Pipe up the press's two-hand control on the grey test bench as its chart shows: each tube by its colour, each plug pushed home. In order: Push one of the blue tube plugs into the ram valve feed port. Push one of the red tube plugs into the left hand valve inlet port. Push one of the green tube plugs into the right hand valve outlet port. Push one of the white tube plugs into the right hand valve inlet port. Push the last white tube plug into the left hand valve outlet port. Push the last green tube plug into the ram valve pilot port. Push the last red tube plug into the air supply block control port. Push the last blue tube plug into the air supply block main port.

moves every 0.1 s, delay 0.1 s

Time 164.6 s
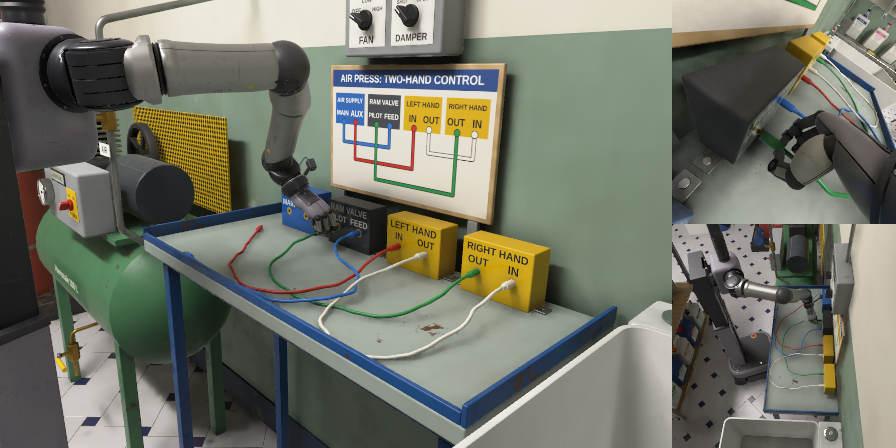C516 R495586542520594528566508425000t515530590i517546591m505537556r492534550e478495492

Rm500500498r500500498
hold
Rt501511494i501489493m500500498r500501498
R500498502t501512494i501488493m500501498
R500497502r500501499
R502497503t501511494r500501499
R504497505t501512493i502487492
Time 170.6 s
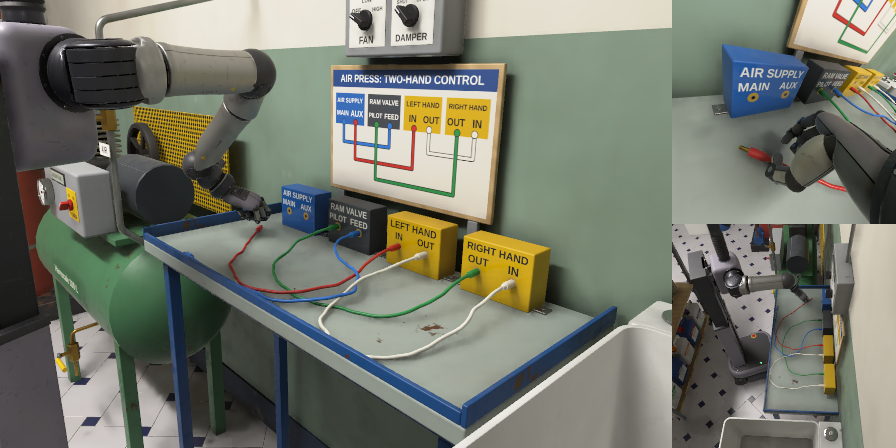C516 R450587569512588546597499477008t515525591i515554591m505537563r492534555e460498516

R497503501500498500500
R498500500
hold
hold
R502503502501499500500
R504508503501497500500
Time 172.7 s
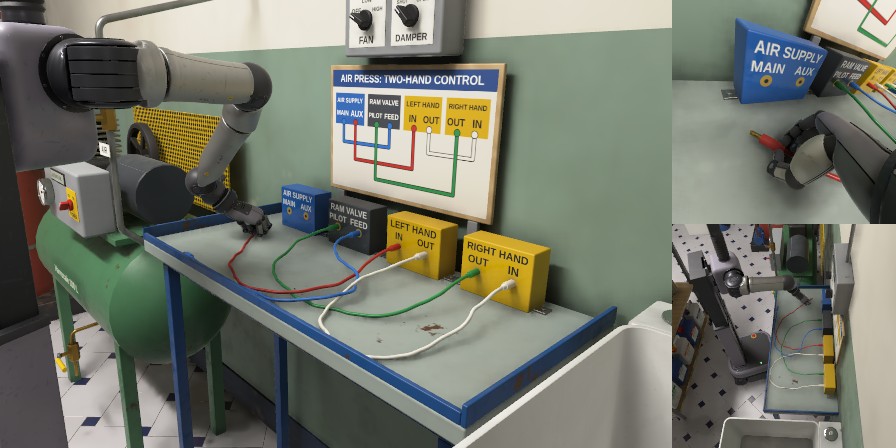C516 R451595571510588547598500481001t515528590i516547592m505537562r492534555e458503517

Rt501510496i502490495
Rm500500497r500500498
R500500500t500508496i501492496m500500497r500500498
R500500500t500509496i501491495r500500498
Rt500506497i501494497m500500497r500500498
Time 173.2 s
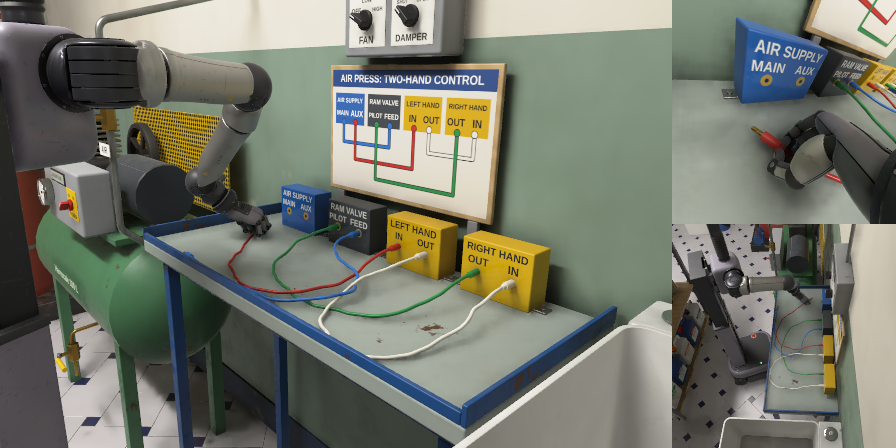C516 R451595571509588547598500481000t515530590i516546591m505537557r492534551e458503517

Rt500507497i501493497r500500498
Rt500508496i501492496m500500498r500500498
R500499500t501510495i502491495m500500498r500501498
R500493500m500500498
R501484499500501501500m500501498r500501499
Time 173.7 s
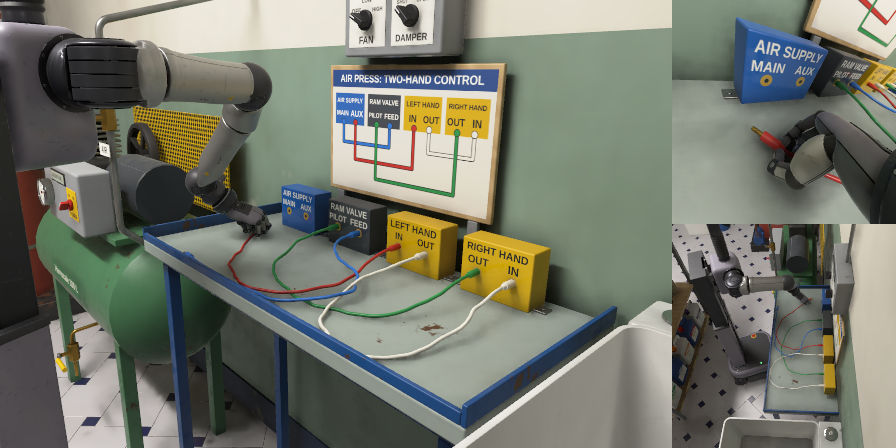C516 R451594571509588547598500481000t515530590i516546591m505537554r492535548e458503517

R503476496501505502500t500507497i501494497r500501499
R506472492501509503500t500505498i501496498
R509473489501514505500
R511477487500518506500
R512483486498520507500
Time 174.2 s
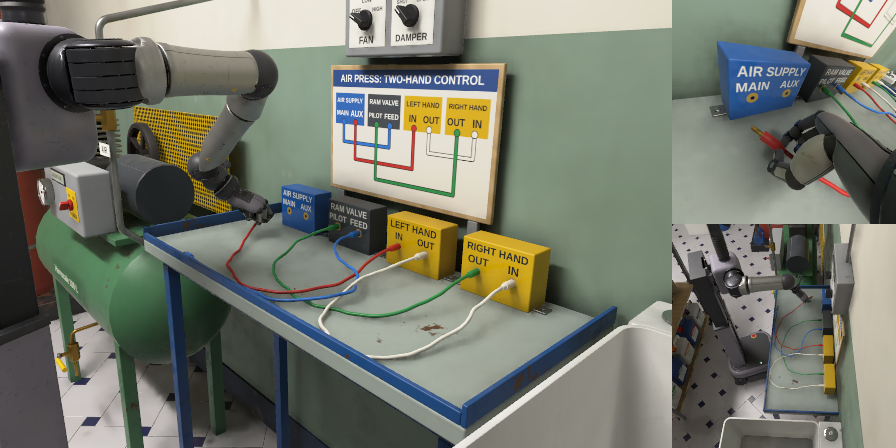C516 R454585568511588546595505468000t515529591i516546592m505538553r492536547e462497514

R513488486496520507500
R513493486495520508500
R513497487495520508500
R513499487495520508500
R512501488494520509500
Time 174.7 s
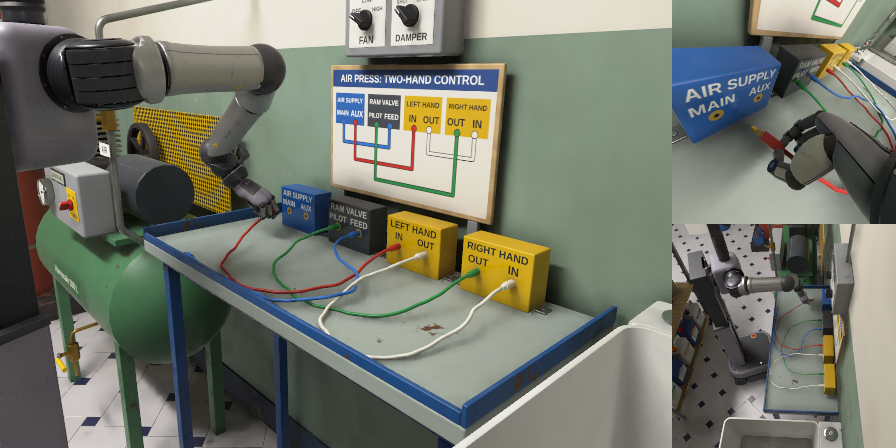C516 R460582562513592538582511443000t515529591i516546592m505538553r492536547e466496510

R512502489494520510500
R512504490495519510500
R513504492496517509500
R513504494497514508500
R512503499498510506500
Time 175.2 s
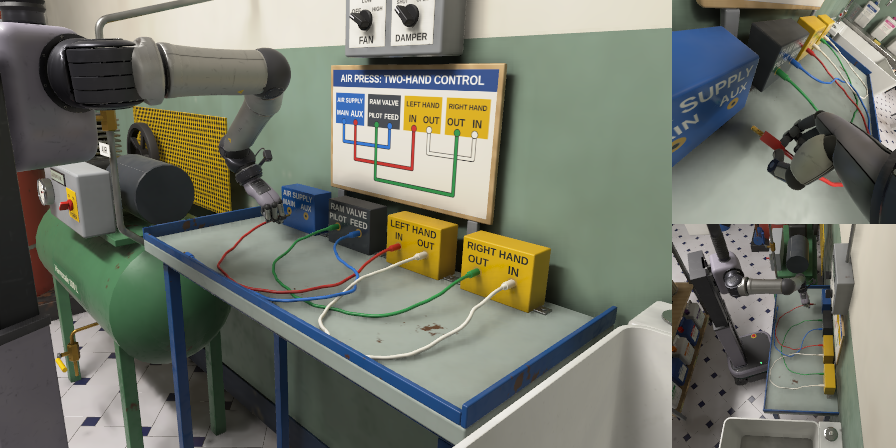C516 R465584559510595529563516424000t515529591i516546592m505538553r492536547e468498507

R511503502499507504500
R508502503
hold
hold
hold
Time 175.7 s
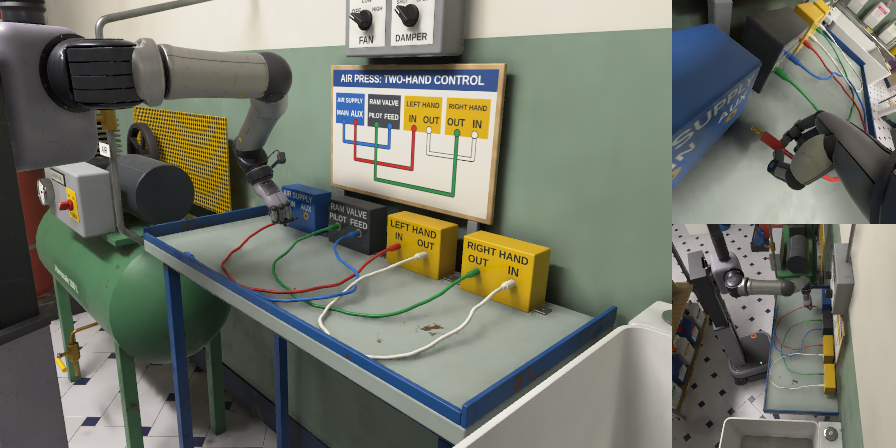C516 R468585559508596527558518420000t515529591i516546592m505538553r492536547e469499507

hold
R503499504
R506499508
R508499510
R508499510
R507499508
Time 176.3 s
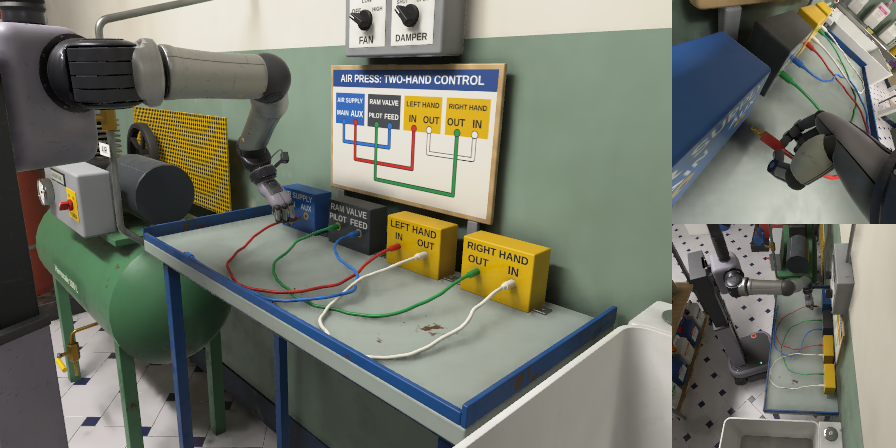C516 R471585562508596527558518420000t515529591i516546592m505538553r492536547e468500508

R506499506500500500500
R505499505
R505499505
R505499504
R505499504
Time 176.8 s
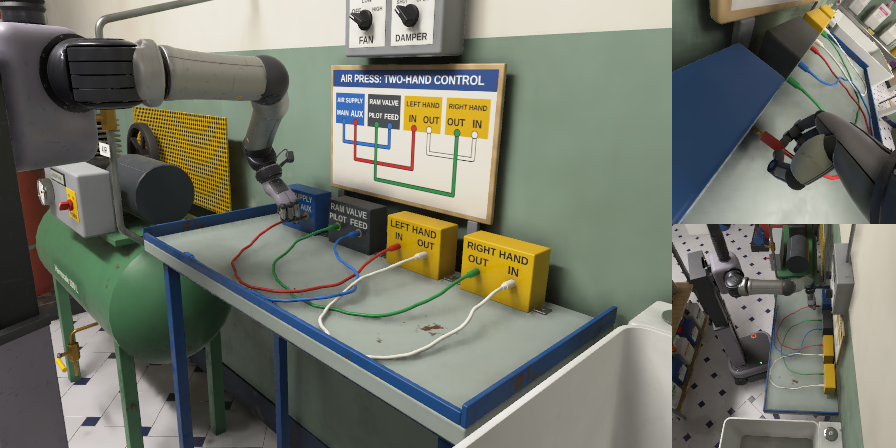C516 R473585564508596527558518420000t515529591i516546592m505538553r492536547e467500509

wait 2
Rt501506497i501494497
Rt501507497i501493497
Rt501508496i501492496r500501500
Rt501509496i501491495
R501499501t502511494i502489493
R503499502t502513493i502488492
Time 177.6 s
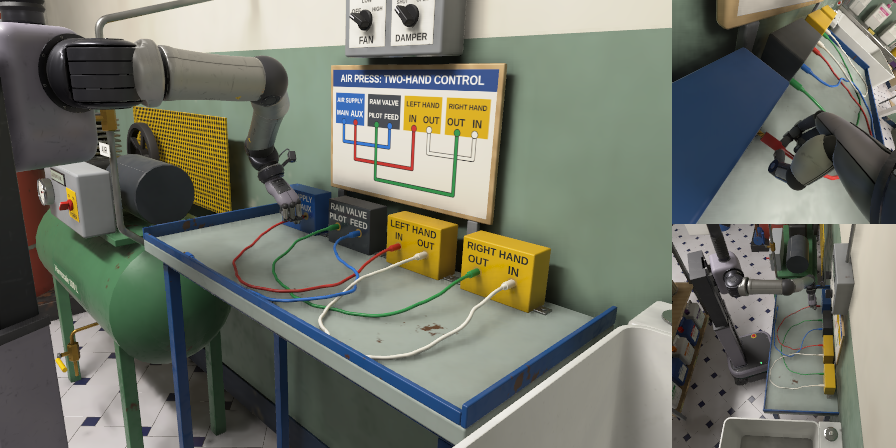C516 R474585565508596527558518420000t514530590i516546592m505538553r492536547e467501509

R506499504
R509499506t502513493i502488492
R511499508
R511498509
R512498510
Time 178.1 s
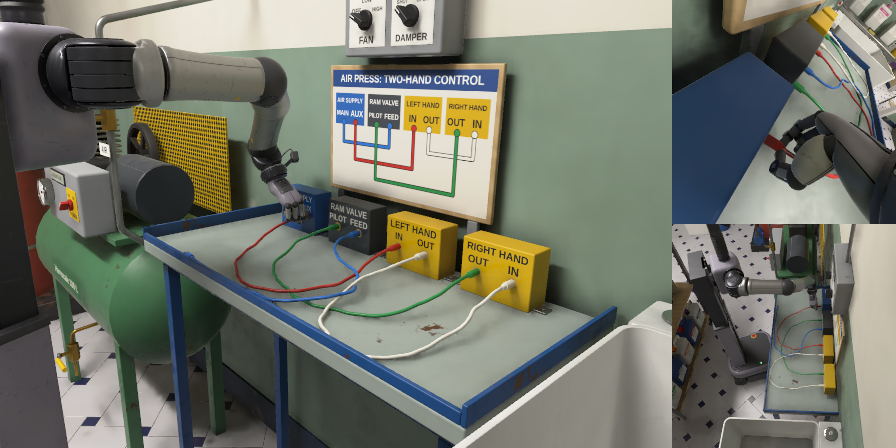C516 R476585566508596527557518420000t512530590i516546591m505538553r492537547e466501510

R511498510
R508498509
hold
hold
hold
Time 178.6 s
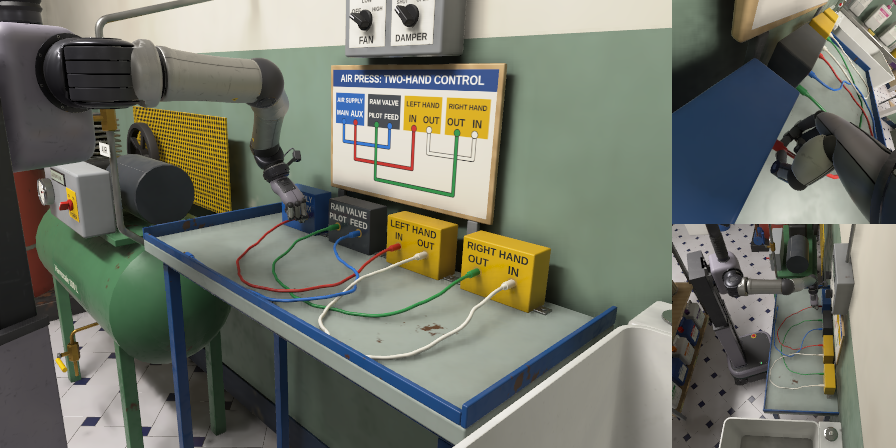C516 R477585567508596527557518420000t512531590i516546592m505538553r492537547e465502511

R502499502
R497499498
R495500496
R495500496
hold
R496499497t503509495i502491495
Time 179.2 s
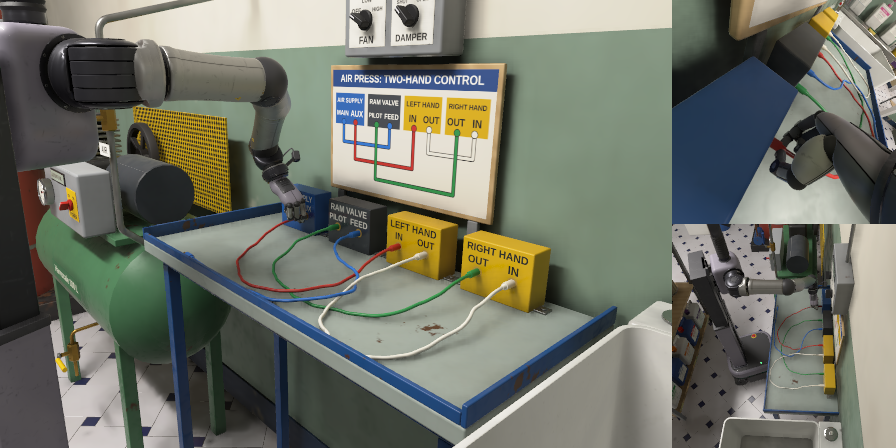C516 R476585566508596527558518420000t513531590i516545591m505538553r492537547e466501510

Rt502507496i501492496
Rt502509495i502491495
Rt502511495i502490495
Rt502512494i502489494
Rt502513493i503488492
Rt502514493
Ri502488492
Rt502509495i502493495m500500502r500499501
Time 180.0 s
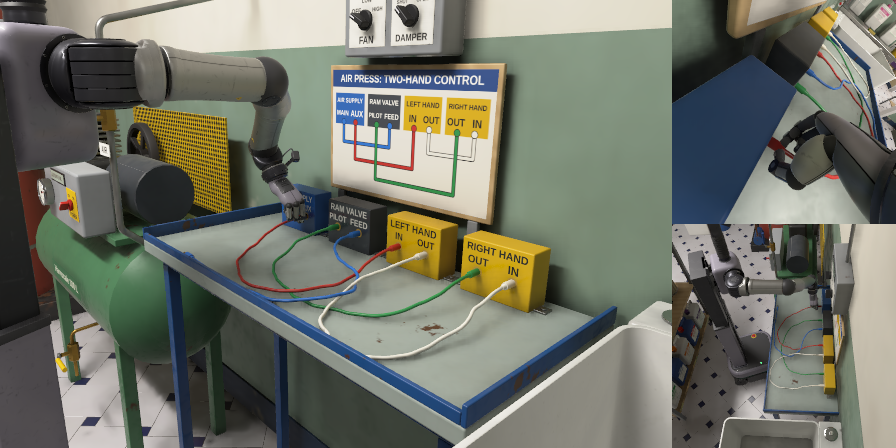C516 R476585566508596527558518420000t514530590i516545592m505538553r492537547e466501509

Rt501500499i500503499m500500504r500499504
Rt500494501i498509500m500498507r500498507
Rt499493501i496510500m500499507r500498506
Rt499494500r500499504
Rm500501503
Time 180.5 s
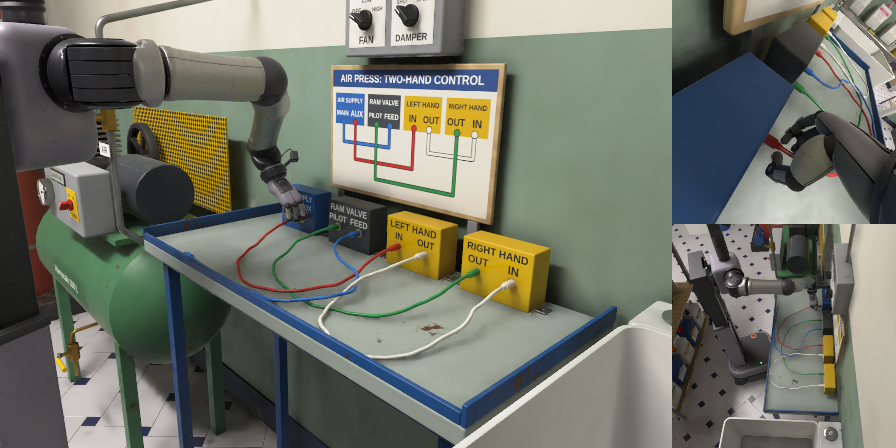C516 R476585565508596527558518420010t515523591i515556592m505536561r492534555e466501509

Rt500499500r500500501
R498498500i500499500
R496491498i500499500
R494484495500500498500
R490477491502500494500t500501500e507486492
R486476488504500490500
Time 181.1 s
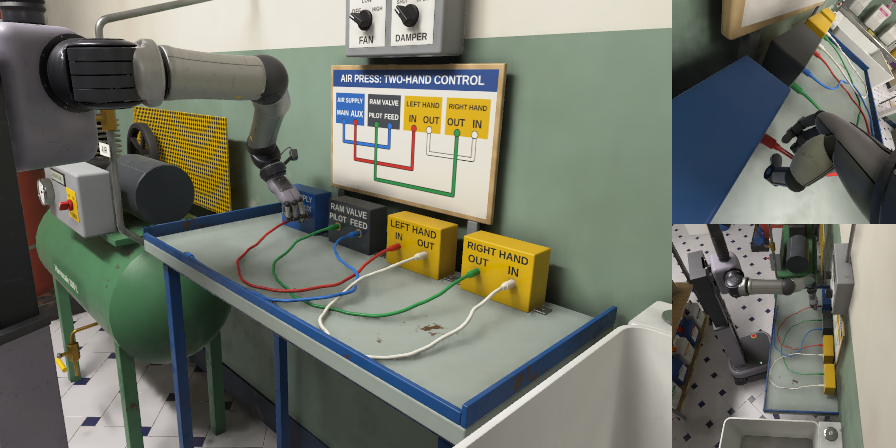C516 R475582565509596527558517420011t515523591i515555592m505537563r492534555e467498508

R483476486506500486500
R483480486506499484500
R484484487506499485500
R487488490505499487500
R491492493
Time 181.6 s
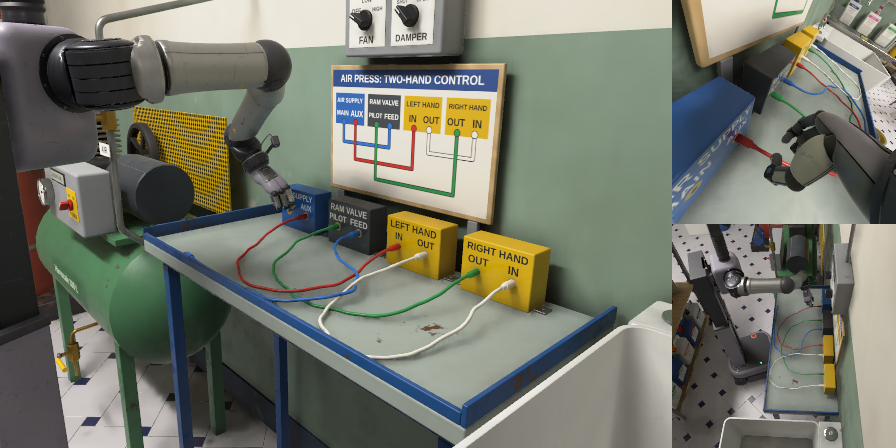C516 R469574560527590535562512422010t515523591i515555592m505537563r492534555e468493507

hold
R497498498501500498500
hold
hold
R499499500
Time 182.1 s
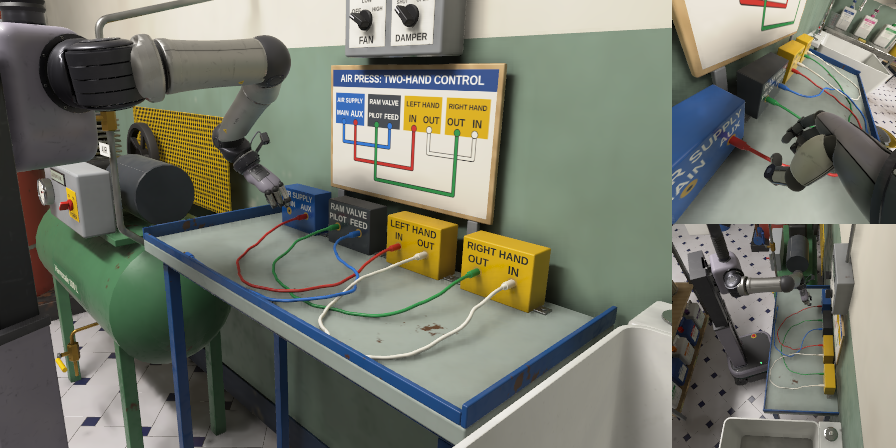C516 R468573559531588537562511422010t515523591i515555592m505537563r492534555e468492507

Rt499496500i499504500
R496499497499496500500t498488500i498513499
R493500494499492499500t498483505i498520507
R490500489499486498500t499483511i499522514
R487500486499482498500t501483512i500513512
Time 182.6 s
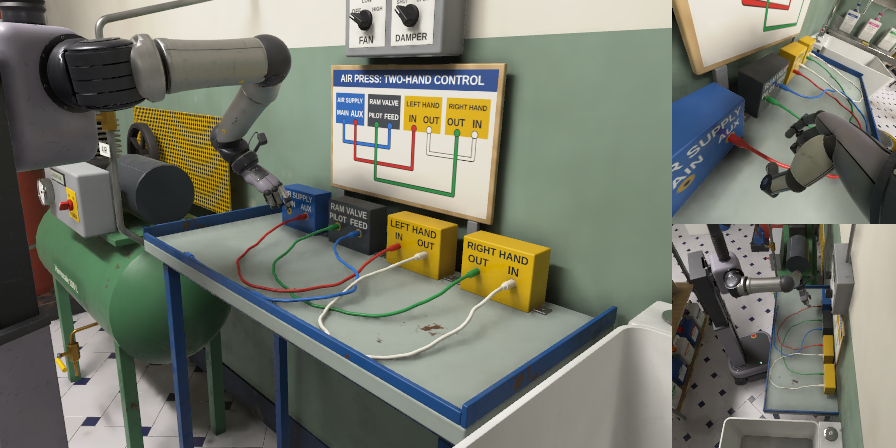C516 R467573557529588538568510427037t513507597i512577601m505537563r492534555e469491506

R485500484499479498500i501505504
R484500483499477497500t499496503
R484500482499476497500t499499501
R484500482499475497500i500501500
R483501482499475497500t500499500
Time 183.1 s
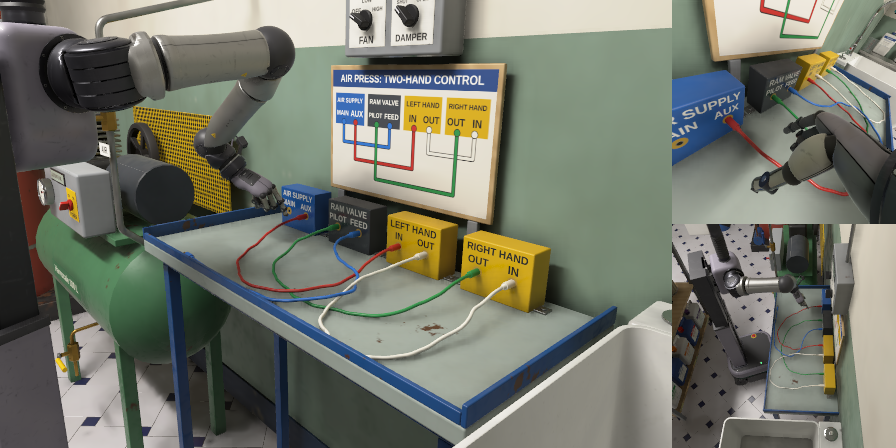C516 R461573551519588545587506451051t513496605i513582605m505537563r492534555e471488502

R483500482500475497500
R483501482500475497500e506496489
R483500482500475497500e506496489
R483501482500475497500e506497489
R483501482500476497500
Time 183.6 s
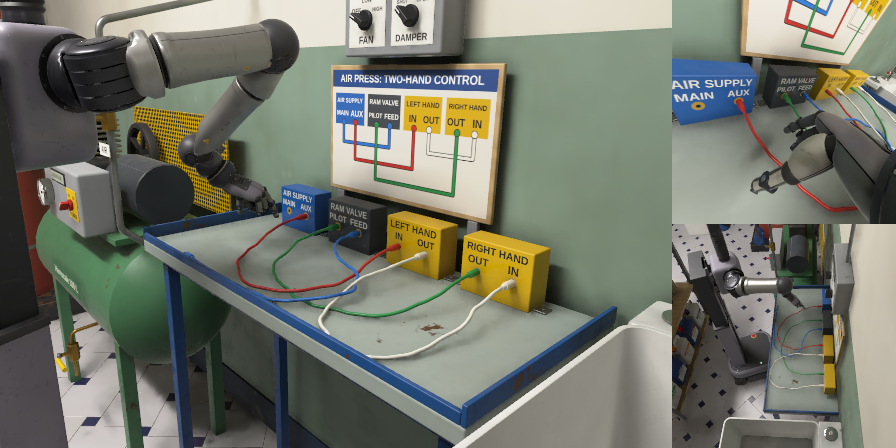C516 R454574543505587549599502487051t513496605i513583605m505537563r492534555e473485498

R482503481501476497500
R482504480501475497500
R482507478501475497500
R482508477502475496500
R482510476502475496500
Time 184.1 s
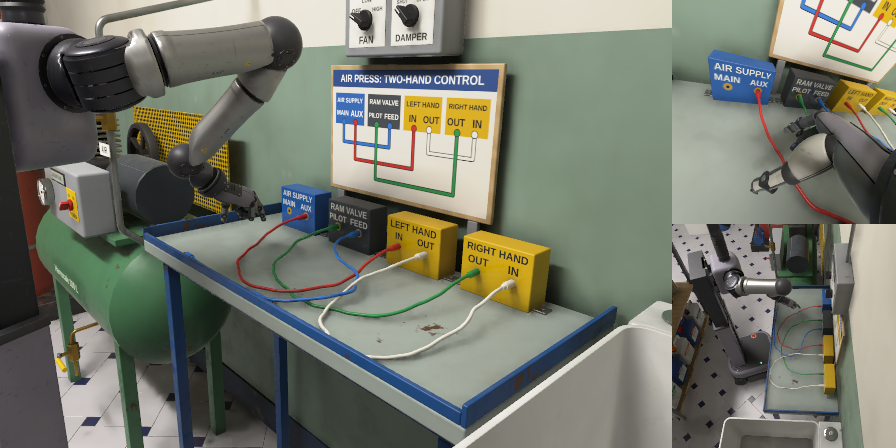C516 R448576536493586550598498517051t513496605i513583605m505537563r492534555e475485496

R482511476502475497500
R482511476503476497500
R482511476503476497500
R482510478503477497500
R484510480502479498500
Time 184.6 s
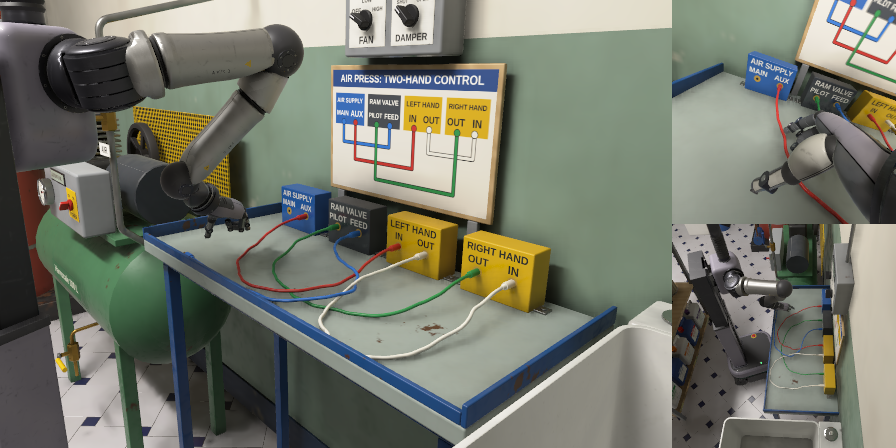C516 R440581526480585549586491551051t513496605i513583605m505537563r492534555e475489497

R487508483502483498500
R490506487502487499500
R493503492501491499500
hold
R497500498500498500500
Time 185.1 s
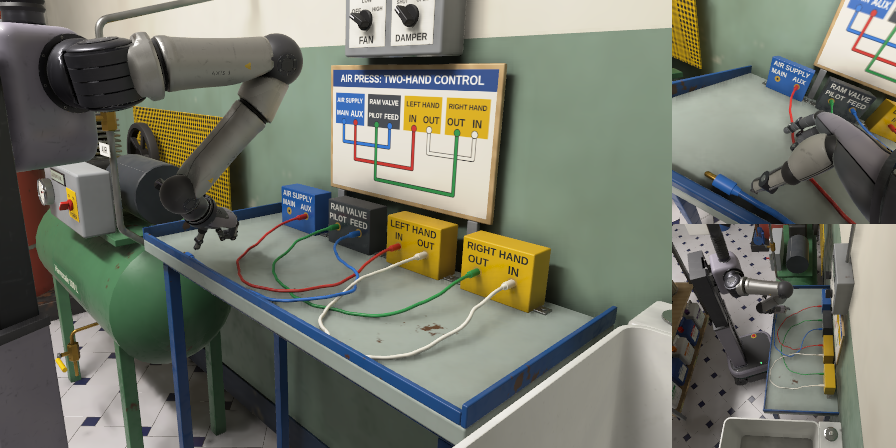C516 R437583522474584547577489563051t513496605i513583605m505537563r492534555e474492498

hold
R499500500
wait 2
R497504500
R495508500
R494512500
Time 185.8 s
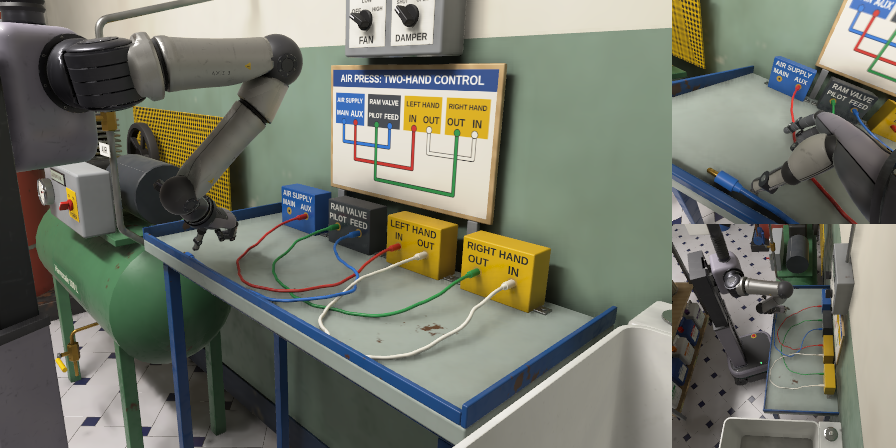C516 R436584521474584547577489563051t513496605i513583605m505537563r492534555e474493499

R495514500
R496513500
R498511500
R500508502501500499500
R503504504502500498500
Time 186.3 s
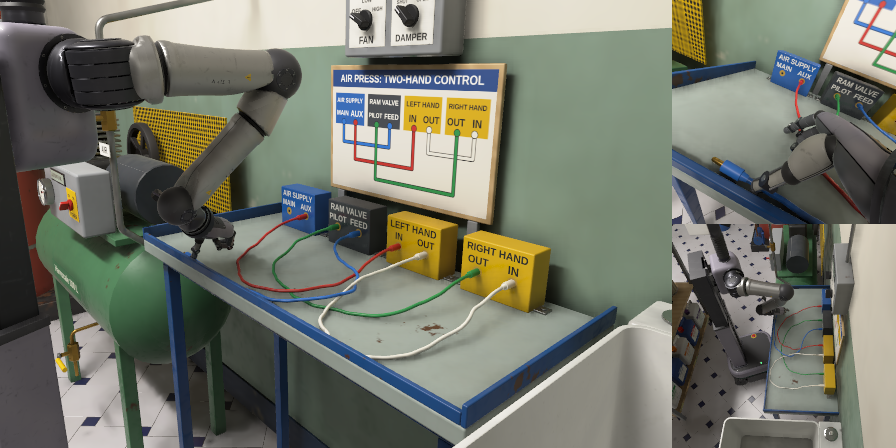C516 R435588521474584547577489563051t513496605i513583605m505537563r492534555e473499500

R506502507502500497500
R509500510503500496500
R512499513503500495500t499502500
R514499514504500495500t498502500
R515499514t497503500
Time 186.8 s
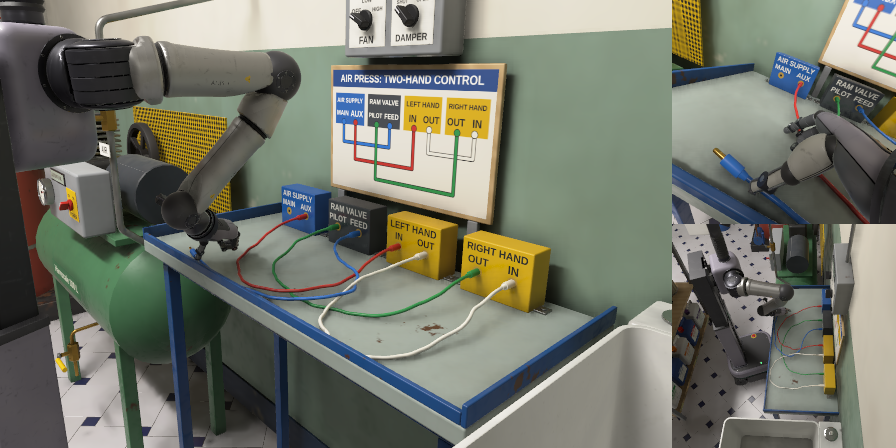C516 R438589524477584549576484563053t515494604i513583605m505537563r492534555e473498500

R514498513t498504499i500497498
R509493509500501499500t498508496i500490490
R502488505499503500500t499512490i500488486
R493487500497506501500t499511488i500490489
R485491497495510503500t501510490i501491495
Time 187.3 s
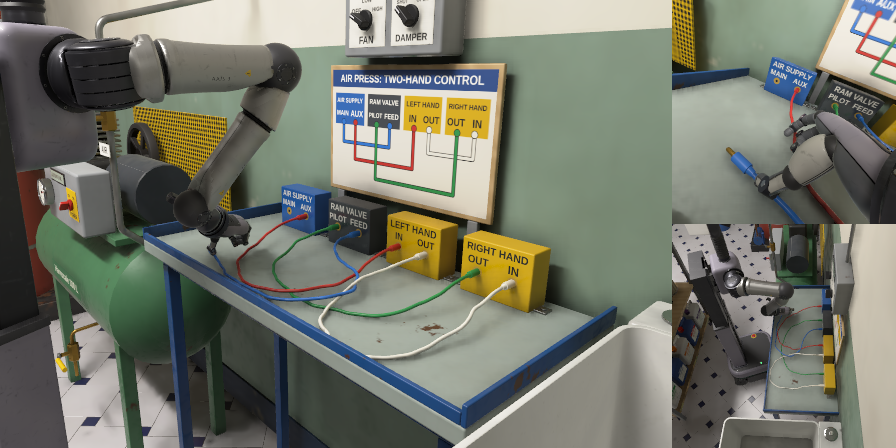C516 R442586528479584551578483560033t513508596i513569593m505537563r492534555e474494500

R480497495493514505500t501510495i501490499
R477501494492516506500t501509498i501488500
R476504493492516507500t501511500i501495500
R477504493493515506500t500507500i500497500
R480504494494513506500t499499499i500497498m500500499
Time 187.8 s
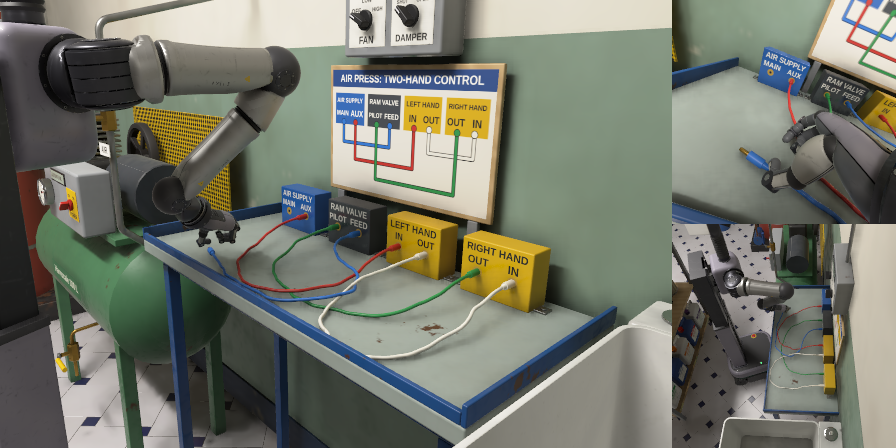C516 R435586526482587546588493546014t514521591i514557592m505537563r492534555e473499501

R484503495495510505500i500497500m500499500
R490502497t500501500
hold
Rt501504500
Rt501501499i501498499
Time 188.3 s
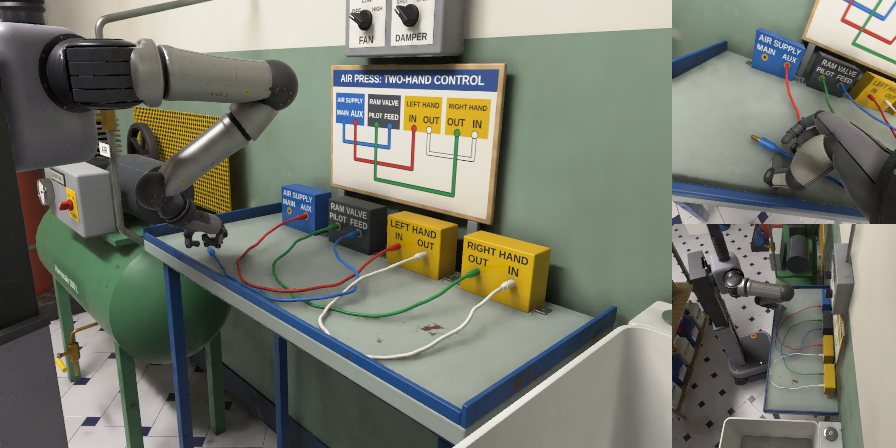C516 R430587524483588544593500537010t514523591i515554592m505536563r492534555e472503502

Rt501506498i501493497m500500498r500500498
Rt500501500i500499499m500501500r499500500
Ri499503501r500500501
Rr500500501
hold
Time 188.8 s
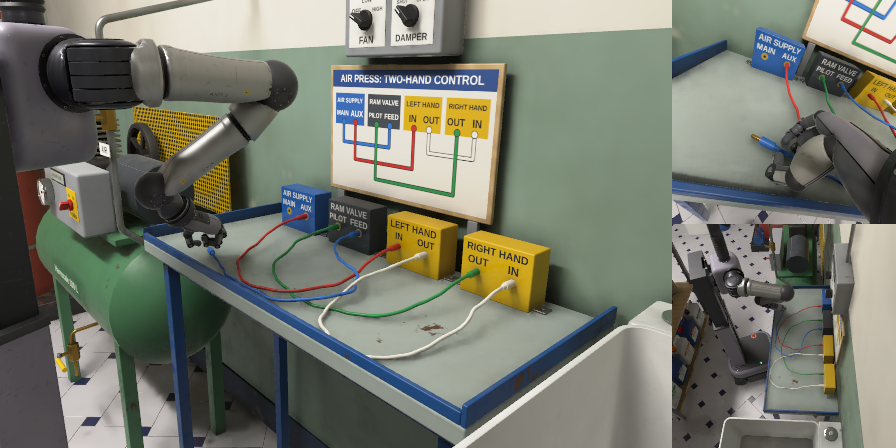C516 R430587524483588544593500537008t514524590i515554591m505537562r492534555e472503502

R500500501
hold
hold
R499500500
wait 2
R502502503500503500500
R506505506500506500500
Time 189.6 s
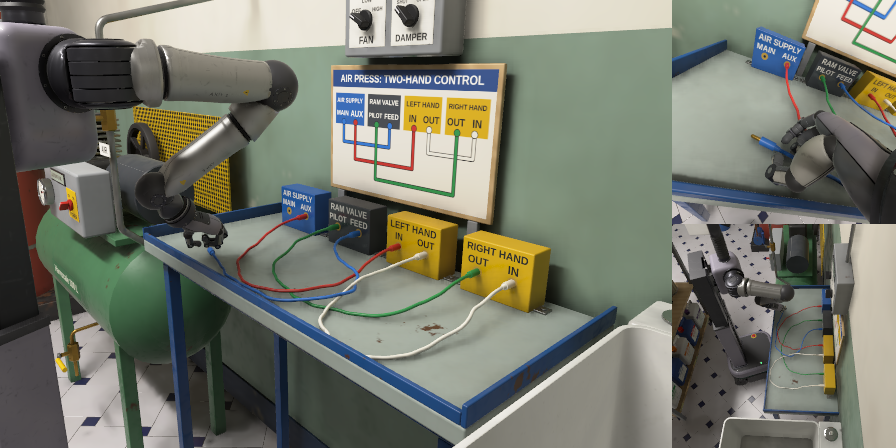C516 R431588525483588544593500536009t514524590i515554592m505537562r492534555e472503502

R508511507500507500500
R507515507500506500500
R505517505500504500500
R502516503
R500512501
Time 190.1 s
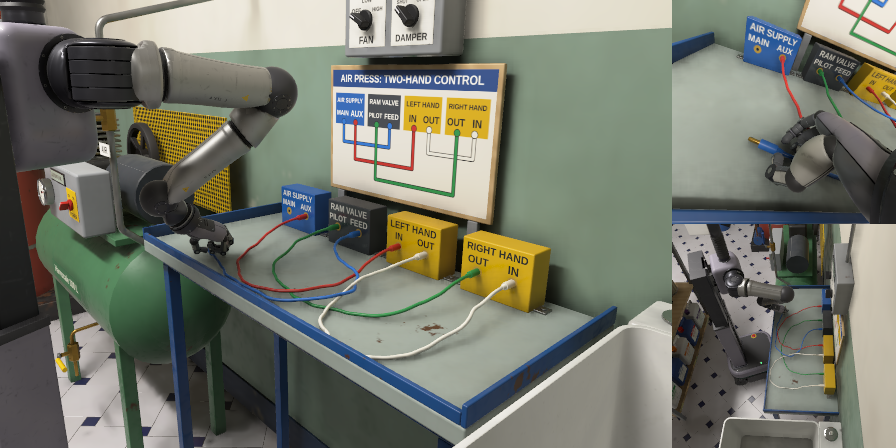C516 R434594527486588545596500529009t514524590i515554592m505537562r492534555e471506503

hold
hold
Rt500504500i500496500
hold
Ri500495501
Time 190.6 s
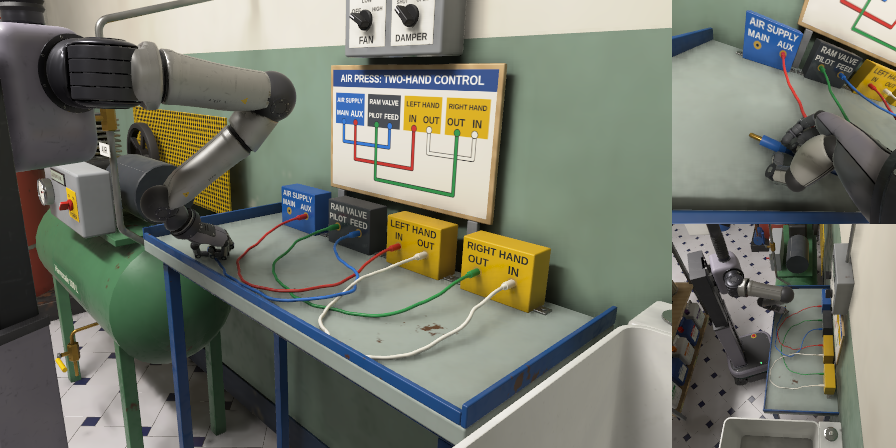C516 R433595527486588545596500529004t515527590i515551591m505537562r492534555e471507503

Rt500502501i501496501
Ri501496501
Rt500502500i501495500
Rt500500499i500498499
Rt500505498i500494497m500500498r500500498
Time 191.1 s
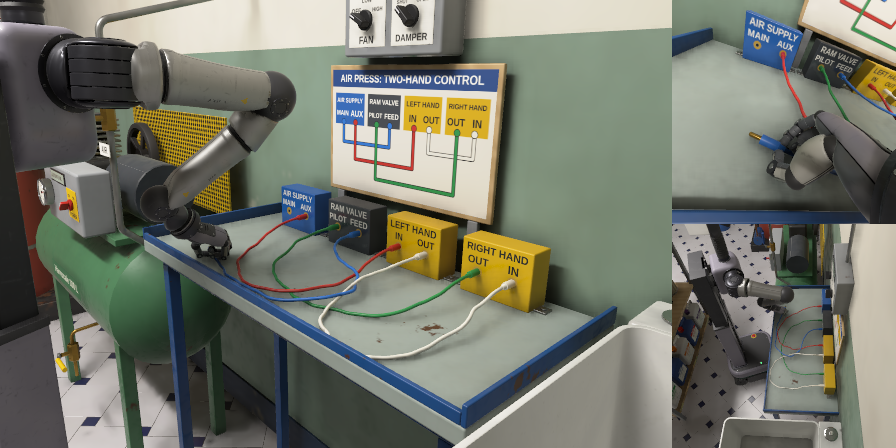C516 R433594527486588545596500529001t515528590i516547592m505537562r492534555e471507503

Rt500509496i501491495m500500497
Rt501510496i502491495r500500498
Rm500500497r500500498
Rr500500498
Rm500500497r500500498
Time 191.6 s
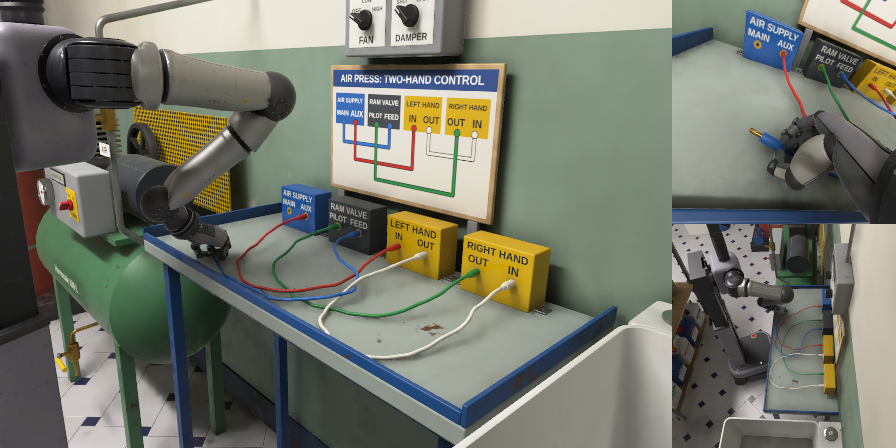C516 R433595527486588545596500529000t515529590i518545591m506537558r492534552e471508503

hold
Ri499492496m500500497r500500498
hold
Rm500500498r500501498
R500499500
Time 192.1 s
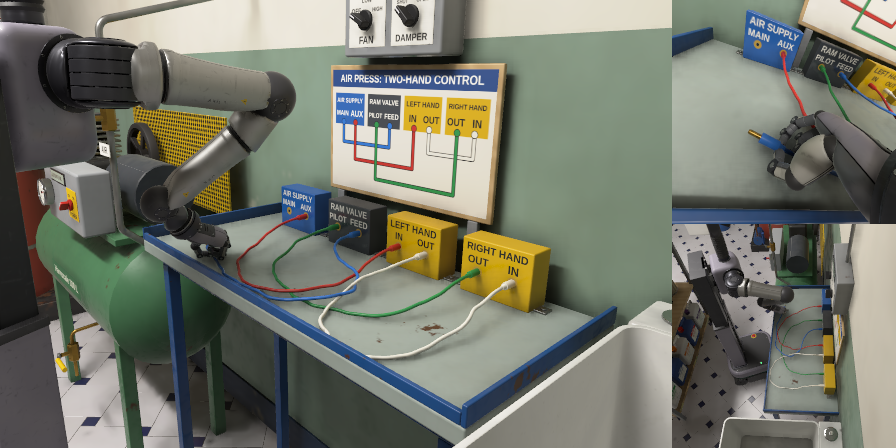C516 R433595527486588545596500529000t515529590i519545591m506537554r492534549e471508503

R500493501500501499500t501510496i499492495m500501498r500501498
R500486502500502500500
R499479505500506500500t500507497i499494497r500501499
R498477507499511501500t500504498i500496498r500501499
R498478511499515502500
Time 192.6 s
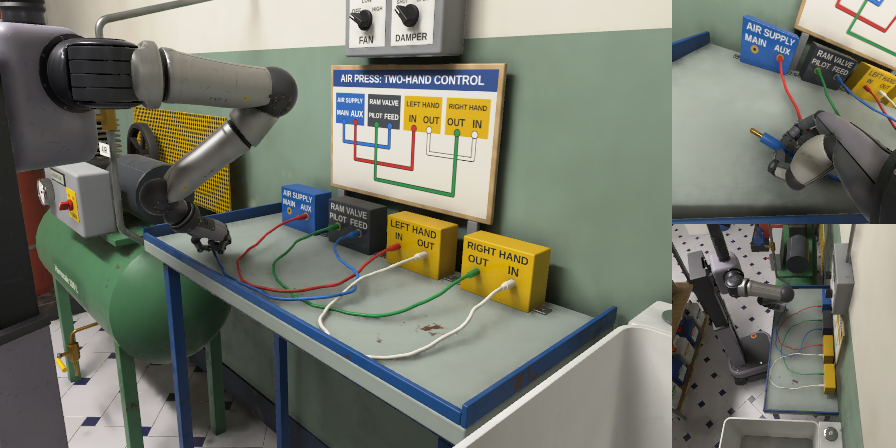C516 R434590528488588545597500524000t514529590i516546591m506538553r492536547e472505502

R498481514499519502500m500500501e501500499
R499484517499521502500e500502501
R501487518499522502500
R503489520498522503500
R505492521497522503500
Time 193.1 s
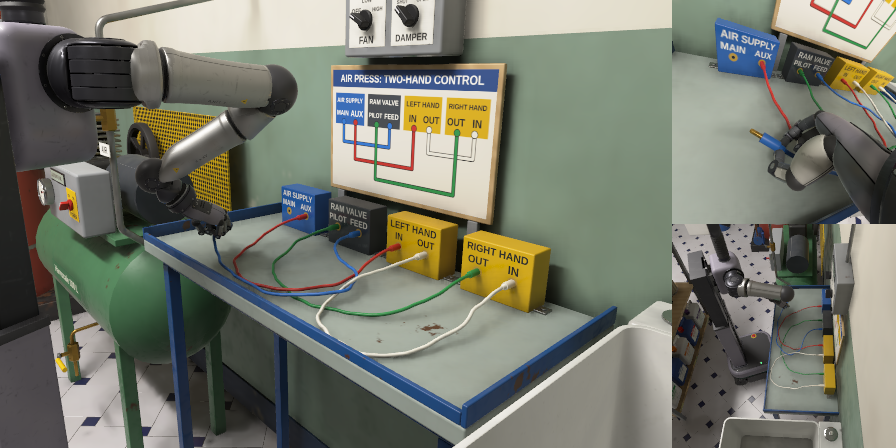C516 R434583534498589546600504497000t514529590i516546591m506538553r492536547e471505503

R507494523496521504500
R508496524495521504500
R509498525495521505500
R510499525495521505500
R511499525495521506500
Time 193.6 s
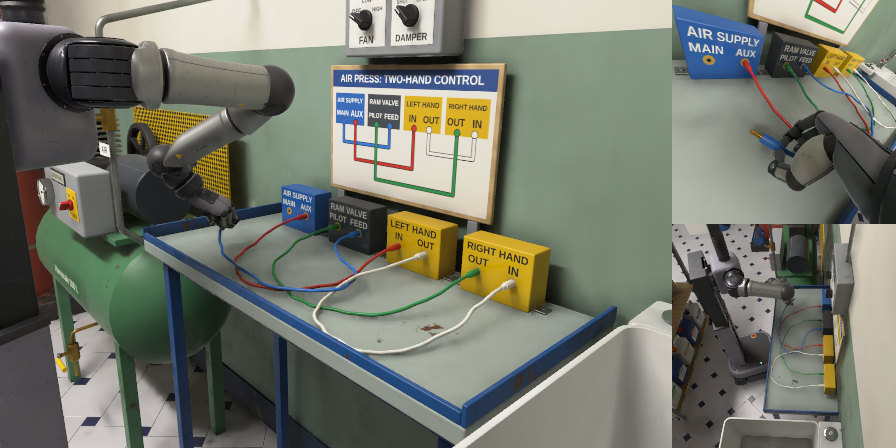C516 R439582545506592538593509465000t514529590i516546591m506538553r492536547e470505505

R511499525496521506500
R512500525496521507500
R512500525496521507500
R513501525496521507500
R513501525497521507500
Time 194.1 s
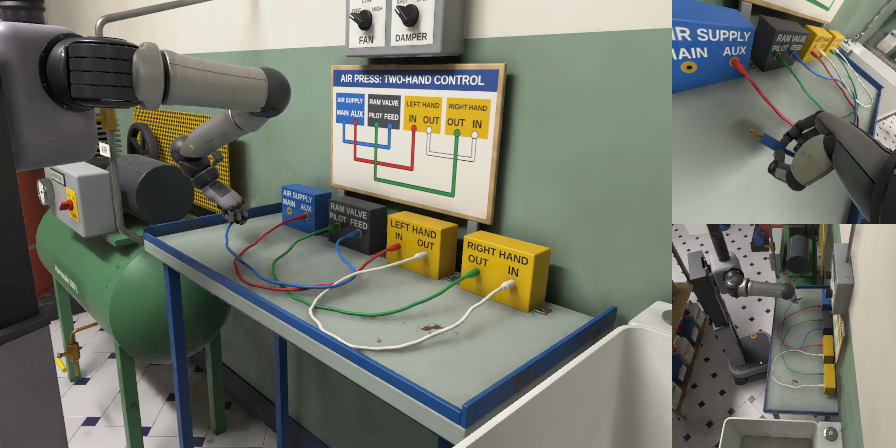C516 R444583554508595531578514439000t514529590i516546591m506538553r492536547e467506507

R513502525498521507500
R513502524498521507500
R514503524498521507500
R513503524499520507500
R513503522499518507500
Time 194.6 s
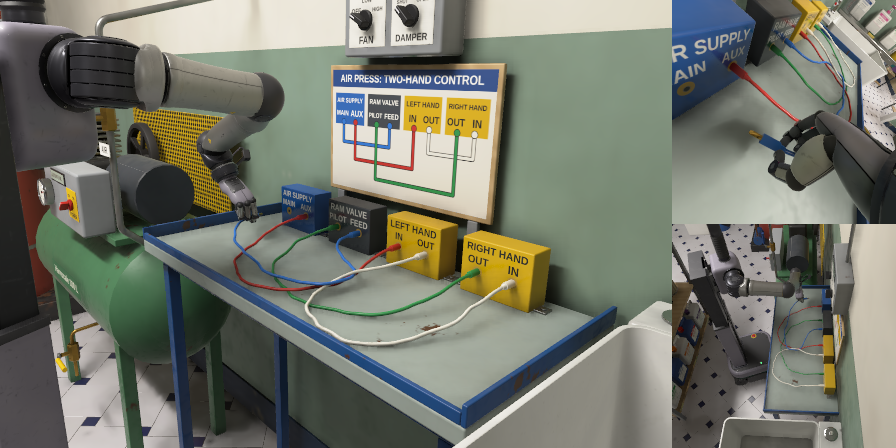C516 R449584563507596526558518421000t514529590i516546591m506538553r492536547e464509511

R513502520500515506500t501505498i501495498
R513502518500511504500r500500501
R512502515500508503500
hold
R504500505
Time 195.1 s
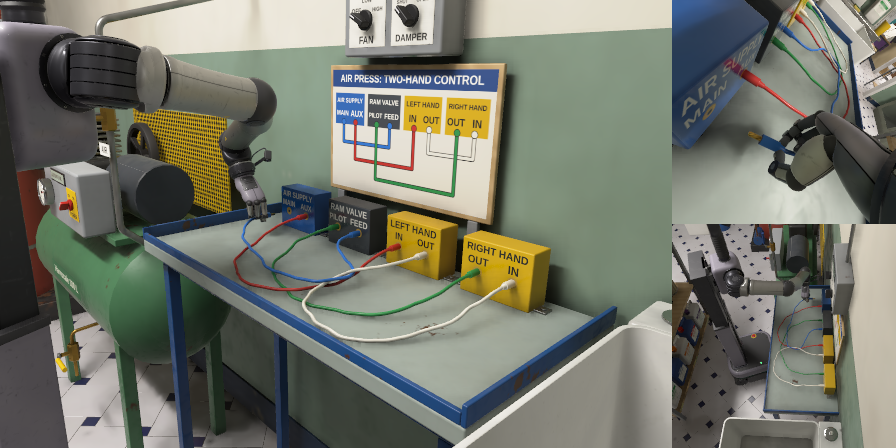C516 R454585570504597525544520413000t514529590i516545592m506538553r492536548e460511514

hold
hold
hold
hold
R503498503
R507498507
